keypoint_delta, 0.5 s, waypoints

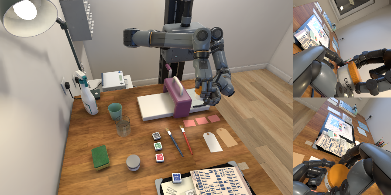R 250 449 552, 6 100 -1, -7 -1 -100, 53, tips 17 11 124, 27 80 125, 6 80 124, -13 41 58. L 254 488 551, -92 -20 -33, -30 -15 94, 33, tips 16 -11 124, 26 -75 125, 6 -45 64, -14 -43 57. Camera 1446, 0 67 74, 100 0 0

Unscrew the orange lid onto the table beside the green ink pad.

R500498494455501481546500542t501517498i499491499m500492498r500500500 L500500500505502487496498516t506464492i497534488m500500500r500500500
